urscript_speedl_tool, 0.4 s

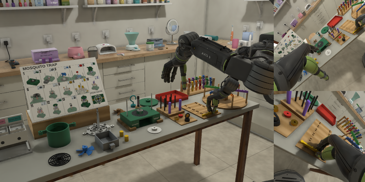R 440 630 1392, 0 100 -1, -51 0 86, 1, tips 15 39 125, 24 56 125, 6 55 126, -10 40 60, -21 39 54. L 169 336 1048, 1 100 0, 36 0 -93, 96, tips 15 12 123, 21 -106 124, 4 -106 125, -13 -107 122, -28 -104 102. Base. Camera 646, -1 33 94, 100 2 0

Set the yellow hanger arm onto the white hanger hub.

speedl(in_tool([-0.002, 0.004, -0.099, 0.00, 0.00, 0.00]), a=5) # right
rq_move(255) # right
set_thumb([0.000, 0.000, 0.000]) # right
set_index([0.000, 0.000, 0.000]) # right
set_middle([0.000, 0.000, 0.000]) # right
set_ring([0.000, 0.004, -0.008]) # right
set_little([-0.001, 0.003, -0.006]) # right
speedl(in_tool([0.000, 0.000, 0.000, 0.00, 0.00, 0.00]), a=5) # left
rq_move(0) # left
set_thumb([0.000, 0.000, 0.000]) # left
set_index([0.000, 0.000, 0.000]) # left
set_middle([0.000, 0.000, 0.000]) # left
set_ring([0.000, 0.000, 0.000]) # left
set_little([0.000, 0.000, 0.000]) # left
set_base([0.000, 0.000, 0.000])
